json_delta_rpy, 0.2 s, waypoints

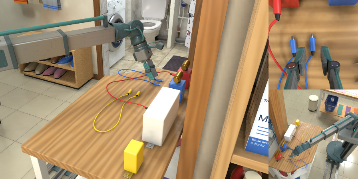R 618 657 50, 45 0 -89, 0 -100 0, 26. Base. Camera 946 -308 575, -34 79 -51, 91 41 2

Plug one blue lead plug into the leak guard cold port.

{"arm": {"position": {"x": 13.5, "y": 0.9, "z": -30.0}}, "base": {"forward": 0.0, "left": 0.1, "turn_left": 0.0}}
